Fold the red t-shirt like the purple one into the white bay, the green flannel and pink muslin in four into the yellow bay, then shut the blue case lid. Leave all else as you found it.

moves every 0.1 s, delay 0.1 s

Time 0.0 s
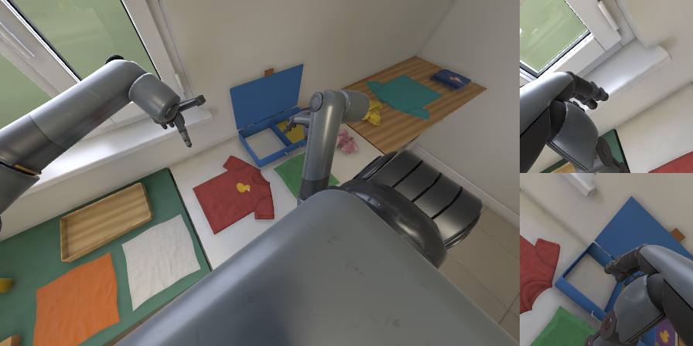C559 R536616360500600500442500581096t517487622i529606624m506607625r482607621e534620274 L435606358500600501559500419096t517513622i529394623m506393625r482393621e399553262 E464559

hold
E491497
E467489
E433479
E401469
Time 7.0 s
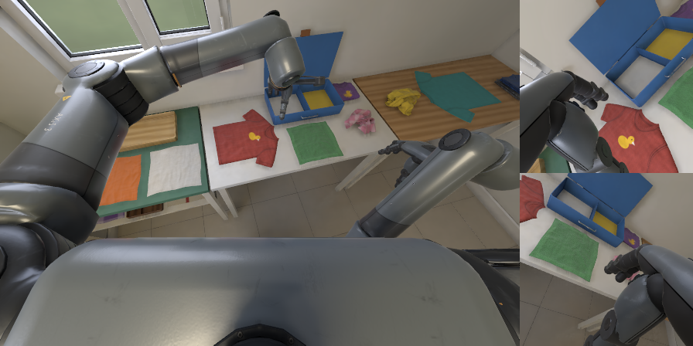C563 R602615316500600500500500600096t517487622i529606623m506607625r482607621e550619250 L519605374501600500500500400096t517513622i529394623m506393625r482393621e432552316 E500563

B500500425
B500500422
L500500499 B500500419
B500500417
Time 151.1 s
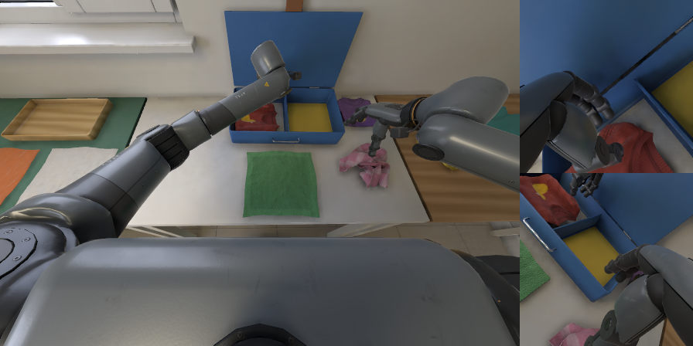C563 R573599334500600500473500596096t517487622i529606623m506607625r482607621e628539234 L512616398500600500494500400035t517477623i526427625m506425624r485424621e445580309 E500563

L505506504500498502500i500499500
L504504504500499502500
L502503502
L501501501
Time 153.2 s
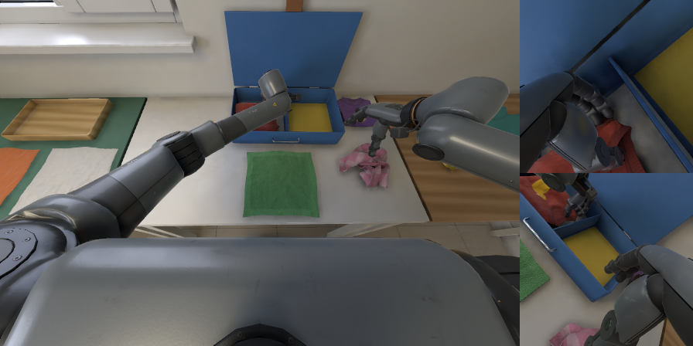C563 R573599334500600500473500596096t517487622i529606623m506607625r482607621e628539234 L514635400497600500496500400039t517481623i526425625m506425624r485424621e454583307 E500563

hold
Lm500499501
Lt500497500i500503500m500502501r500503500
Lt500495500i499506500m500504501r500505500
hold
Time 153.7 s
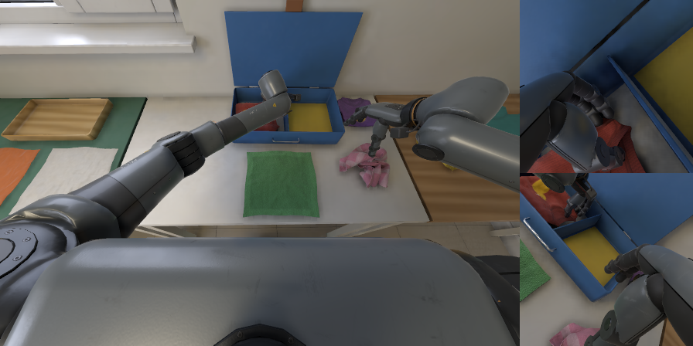C563 R573599334500600500473500596096t517487622i529606623m506607625r482607621e628539234 L514635400497600501496501400037t517480623i526427625m506426624r485426621e454583307 E500563

Lt500496500i499506500m500505500r500505500
Lt500496500i499506500m500501500r500505500
Li499506500r500505500
Lt500496500i499506500m500499500r500506500
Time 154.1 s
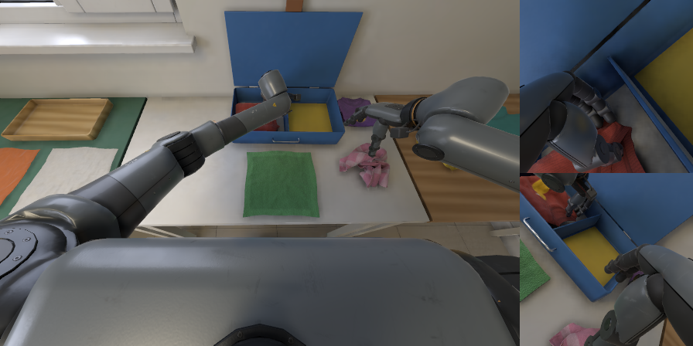C563 R573599334500600500473500596096t517487622i529606623m506607625r482607621e628539234 L514635401497600501496501400028t517475624i525434625m506428625r485430621e454583307 E500563

Lt500496500i499506500r501506500
Lt500496500i499506499r501506499
Lt500496500i499507499r501507499
Lt500496500i499506500r501507499
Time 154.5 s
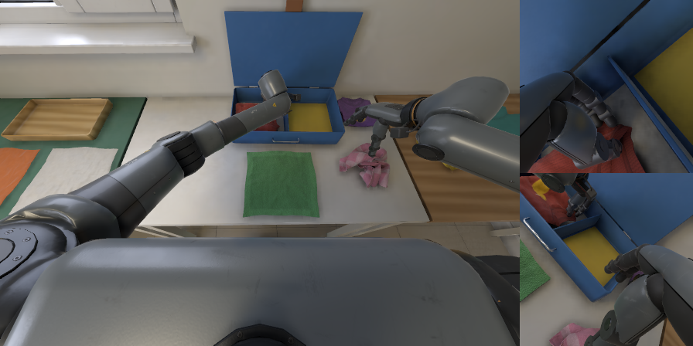C563 R573599334500600500473500596096t517487622i529606623m506607625r482607621e628539234 L514635401497600501496501400020t517471624i525441625m506427624r486434622e454583307 E500563

Lt500496500i500505500
Lt500495500i499506500r500501499
Lt500495500i499507499
Lt500495500i499507499
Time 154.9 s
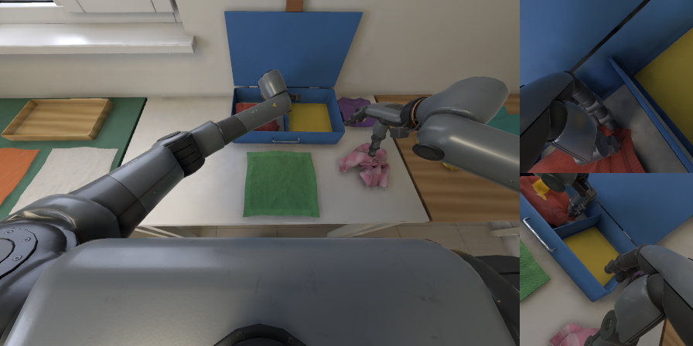C563 R573599334500600500473500596096t517487622i529606623m506607625r482607621e628539234 L514635401497600501496501400013t517467624i524445626m506428624r486436621e454583307 E500563

Lt500495500i499506498
Lt500495500r500501500
Lt500494500
Lt500493499
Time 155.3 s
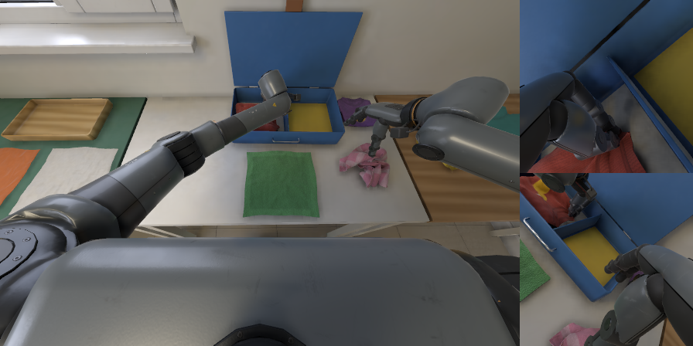C563 R573599334500600500473500596096t517487622i529606623m506607625r482607621e628539234 L514635400497600501496501400006t517464625i523453624m506428624r486435621e454583307 E500563

Lt500491499
Lt501492499i500501500
Lt502483494i499507497m500503499r500503499
Lt504472488i499513494m500507499r500504499
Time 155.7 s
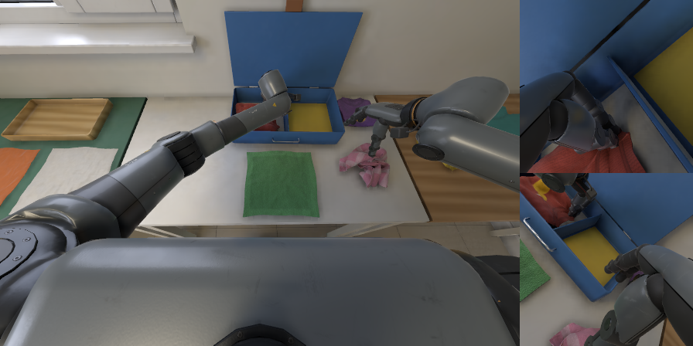C563 R573599334500600500473500596096t517487622i529606623m506607625r482607621e628539234 L514635400497600501496501400005t516462625i524452624m506427624r486435621e454583307 E500563

Lt506465483i498519491m500510498r500505498
hold
Lt507472486r500504499
Lr500502500
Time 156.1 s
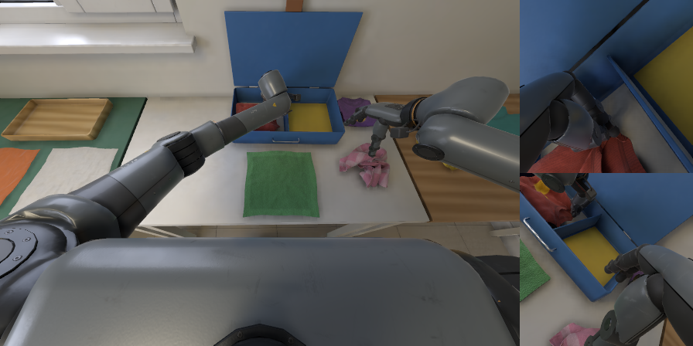C563 R573599334500600500473500596096t517487622i529606623m506607625r482607621e628539234 L514636400497600500496500400000t512449621i523454623m506434623r486438620e454583307 E500563

hold
Lr500503499
hold
L499502499
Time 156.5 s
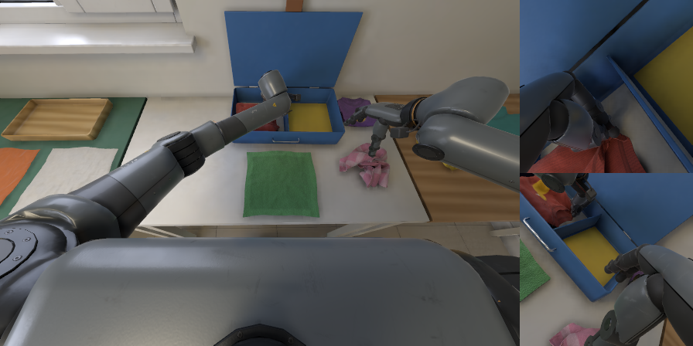C563 R573599334500600500473500596096t517487622i529606623m506607625r482607621e628539234 L514636400497600500496500400000t512448620i523455623m506434623r486439620e454583307 E500563

hold
hold
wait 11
L499497499
L499492499
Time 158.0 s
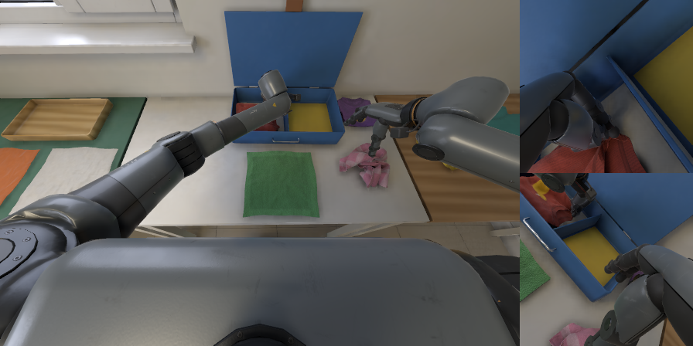C563 R573599334500600500473500596096t517487622i529606623m506607625r482607621e628539234 L514636400497600500496500400000t512448620i523455623m506434623r486439620e454583307 E500563

L498485499
L497480498e490496504
L497479497e489496504
L496480498e491497503
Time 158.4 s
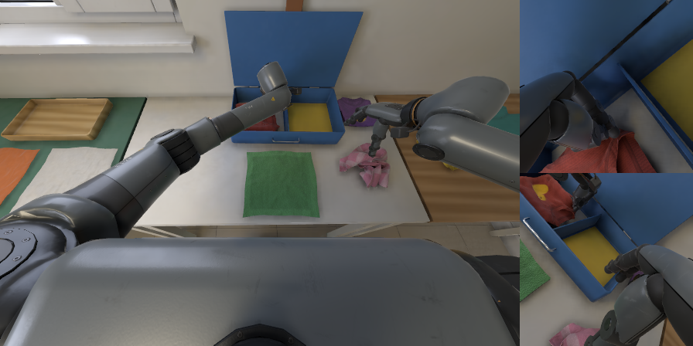C563 R573598334500600500473500596096t517487622i529606623m506607625r482607621e628539234 L513628399497600500496500400000t512448620i523456623m506434623r486441619e451582308 E500563

L495481498501500500500e490498502
L494481497502501500500
L493481496502501499500t508480489
L491482496502501499500
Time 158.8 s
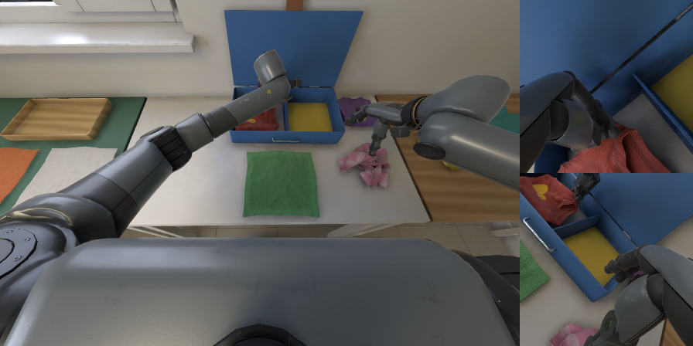C563 R573598334500600500473500596096t517487622i529606623m506607625r482607621e628539234 L511620398497600502496502400000t512448620i523456623m506434623r486441619e447581309 E500563

L490483496502501499500
L489482496503501498500
L487483495503501499500
L487485494502501499500
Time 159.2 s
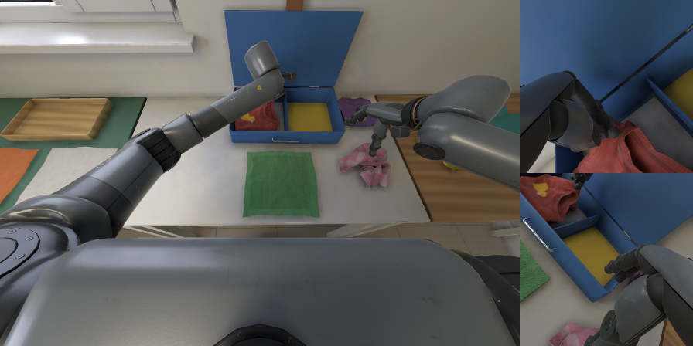C563 R573598334500600500473500596096t517487622i529606623m506607625r482607621e628539234 L506612396500600506494506400000t512447620i523456623m506435623r486441619e440582308 E500563

L490487496501501499500
L492491497501501500500
L496495498
Lt508482490i499510494
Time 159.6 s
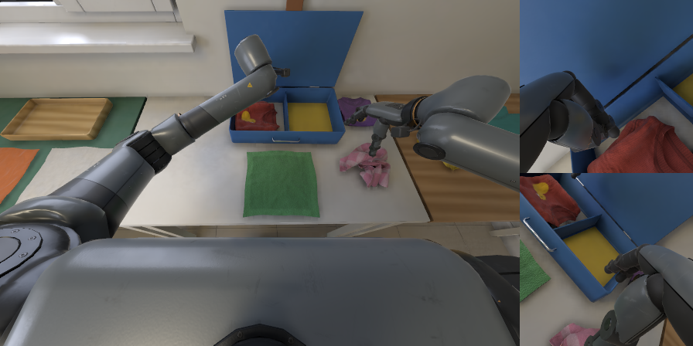C563 R573598334500600500473500596096t517487622i529606623m506607625r482607621e628539234 L502607395500600509493509401000t512447619i523456623m506435623r486441619e434583307 E500563

L500500500
hold
Lt507488495i500506497m500501500r500500501
Lt505496499i500501498m500498500r500499501
Lt503500501i500498499m500497501r500498501
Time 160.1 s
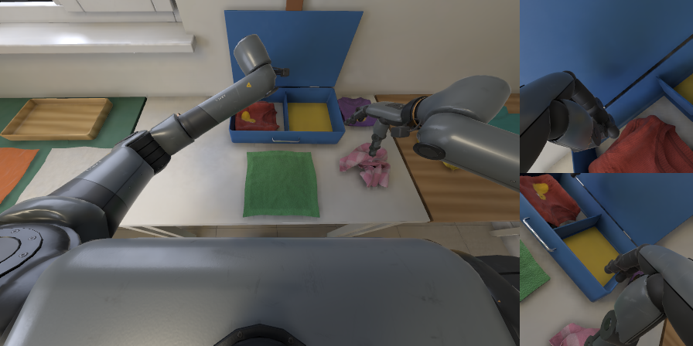C563 R573598334500600500473500596096t517487622i529606623m506607625r482607621e628539234 L502607395500600509493509401000t512446619i523456622m506435623r486441620e434583307 E500563

L501501501t503509503i501491501m500495501r499494501
L502503502499499499500t501522504i502481503m500491501r499490501
L503505503t498538505i503466504m500488501r499485501
L503506504499499500500t499533504
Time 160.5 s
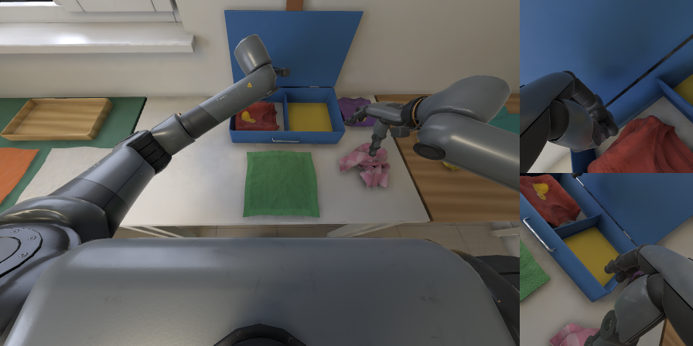C563 R573598334500600500473500596096t517487622i529606623m506607625r482607621e628539234 L503608395501600508493508401000t512450620i524452621m506429624r486435621e434583307 E500563

L504507504t503524500i502480500r499489500
L504507504499499500500t504511499i501493499
L504507504498499500500i500498500
L504507504t502502500
